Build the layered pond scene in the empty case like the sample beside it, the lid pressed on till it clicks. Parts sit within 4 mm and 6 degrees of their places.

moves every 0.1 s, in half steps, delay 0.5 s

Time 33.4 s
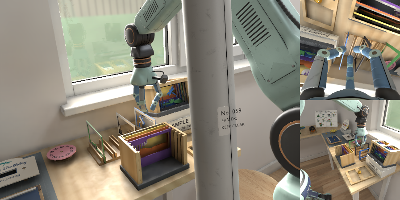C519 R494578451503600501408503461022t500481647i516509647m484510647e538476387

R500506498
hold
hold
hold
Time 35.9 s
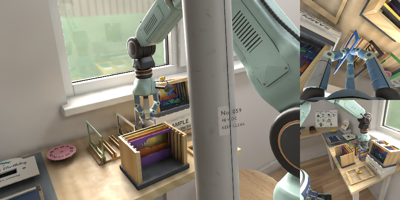C519 R494588454503600502415503447000t500491646i506504646m495504646e536481392

R501384488500510500500i483489488
R499392475500524500500
R497432456500542500500
R497476440498556498500
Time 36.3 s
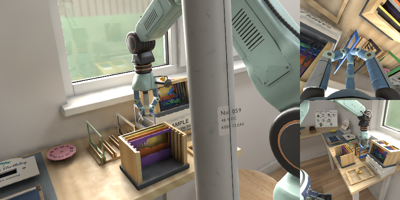C519 R494580454503600502415503447000t500491646i506504646m495504646e538477388

R496496434498564498500
R496500434498566500500
R496500434498566500500
R496502434498566498500
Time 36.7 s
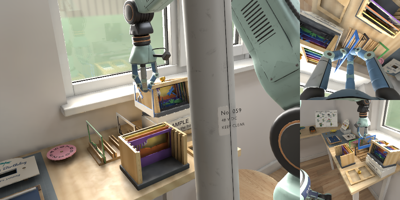C519 R494556451503600502409503459000t500491646i506504646m495504646e542471380

R496500432498566498500
R496500434498566500500
R496500434498566500500
R496500434498564500500
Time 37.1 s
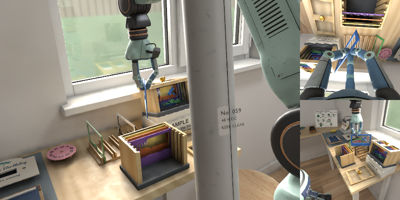C519 R493555436504600500400504505000t500491646i506504646m495504646e546466372

R497500440498560500500
R497502448498552500500
R499512465498536500500
R500522480498520500500
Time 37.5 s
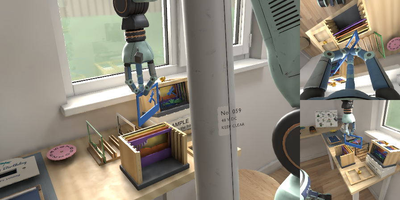C519 R492555421505600498415506552000t500491646i506504646m495504646e549462366

R500518492
R498510498
R500506502
hold
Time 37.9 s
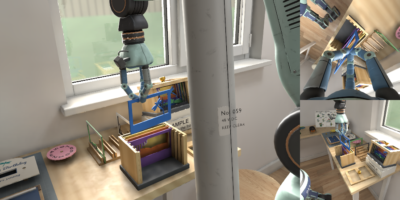C519 R491555409504600496443506582000t500491646i506504646m495504646e552461362

R500502500500502500500
hold
hold
hold
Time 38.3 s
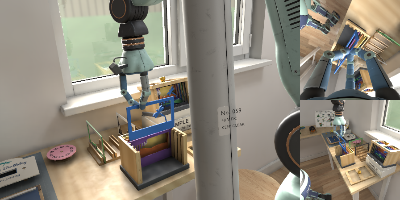C519 R491559407504600495448507585000t500491646i506504646m495504646e552461362

R500502500502500498500
R500504498505502497500
R500508498504502499500
R500510498
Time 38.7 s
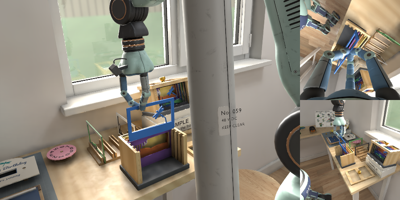C519 R491559407504600495449507586000t500491646i506504646m495504646e552461362

R500512500
R500512500
R500508500
hold
R500500500
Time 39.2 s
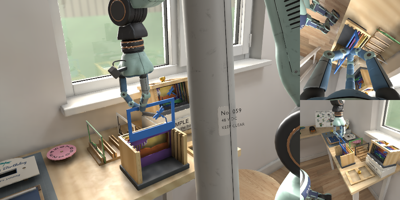C519 R491560407505600497450505586000t500491646i506504646m495504646e551461362

hold
hold
R500510500
R500522502500498498500
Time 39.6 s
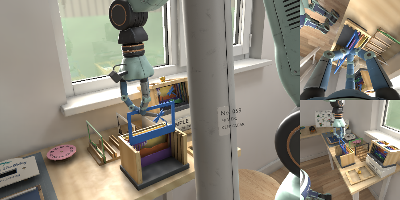C519 R491562407505600497450505586000t500491646i506504646m495504646e551461362

R500534502
R500544500
R502554500
R502562500
R500556500
R500542500
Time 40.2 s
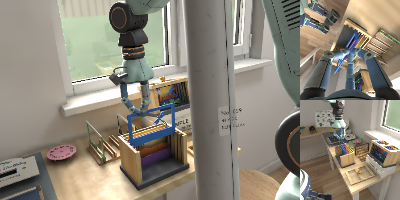C519 R491566407506600497449505586000t500491646i506504646m495504646e549462364

R500530500
R500522500t500514493i485491490m515490489
R500516500t500506497i494496496m507496496
Rt500499500i501500500m499500500
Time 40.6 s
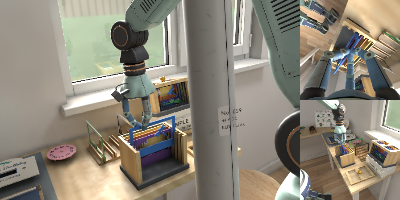C519 R491578407506600497449506586000t500491646i506504646m495504646e544464368

Rt500497500i502501500m498501500
Rt500496500i504502500m496502500
Rt500495499i505502500m494503500
Rm495502500
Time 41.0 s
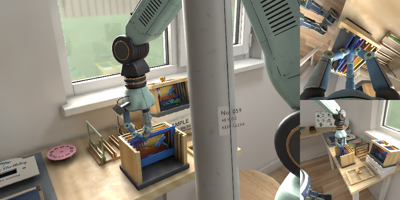C519 R491584407506600497449505586000t500491647i506504646m495504646e542466370

Rt500499500m496501500
Ri502501500m497501500
hold
hold
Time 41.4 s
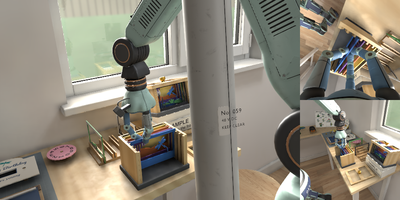C519 R491584407506600497449505586007t500486647i509506646m492506646e542466370

Ri501501501
Ri502501501
R500492502t500496500i505503501m496503501
R498470502500498500500i506503501m495503501
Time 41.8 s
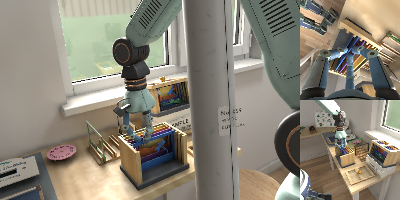C519 R491584407506600497449505586013t500484647i512507646m487507646e542466370

R489458506500488502500t500497500m497502501
R470472518500468502500i501501500m499500500
R453490529500452500500i499500500
R441498535500444500500
R439500536500440502500m501500500
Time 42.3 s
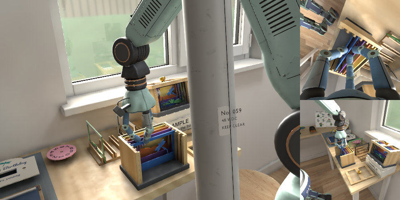C519 R491583407506600497449505586019t500483647i515508646m485509647e543465369

R439500536500438502500
R441500536500440502500
R441500536500440502500
R441500536500438502500
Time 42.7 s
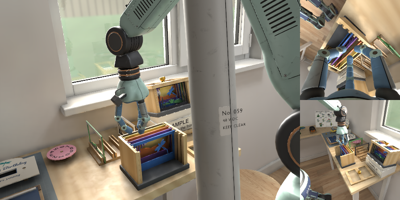C519 R484578412506600498428505569023t500481647i517510647m483509647e539468371

R439500536500438502500
R439500536500438502500
R439500536500438502500
R444500533500442500500
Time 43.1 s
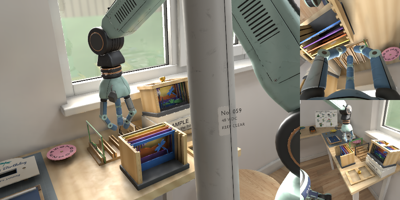C519 R471578420505600500405505529022t500481647i517510647m484510647e529474377

R451500530500448500500
R460504524500458502500
R474516517502474502500
R488522510502488500500
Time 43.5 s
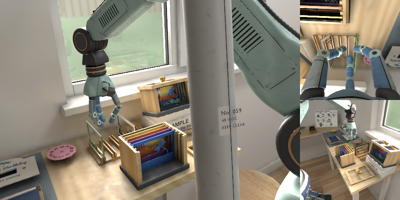C519 R457578428504600500402504483022t500481647i517510647m484510647e520483382

R495516503
R500510500500498500500
hold
hold
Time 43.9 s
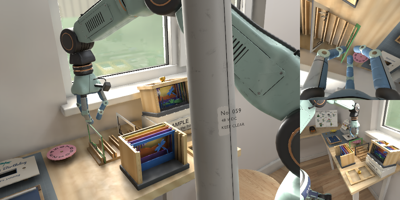C519 R447578434503600501414503450022t500481647i517510647m484510647e513491386

hold
R500514502
R499526504502500502500
R500528502
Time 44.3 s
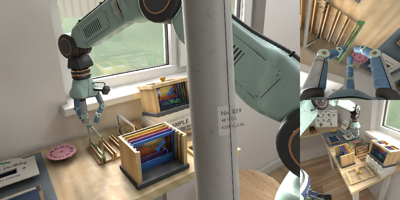C519 R446582435504600501416504446022t500481647i517510647m484510647e512492386

R500524500t500505500i495497500m505497500
R502516500
R503506503t500505500i495497500m505497500
Rt500505500i495497500m505497500
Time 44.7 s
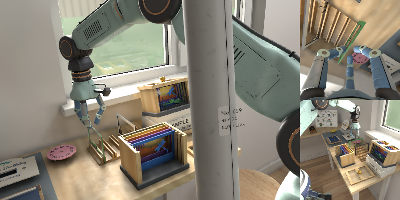C519 R446585435503600502416503446022t500481647i517510647m484510647e512493387

Rt500505500i495497500m505497500
Rt500505500i495497500m506497500
Rt500500499i494497499m502499499
Rt500504498i495497497m505497497
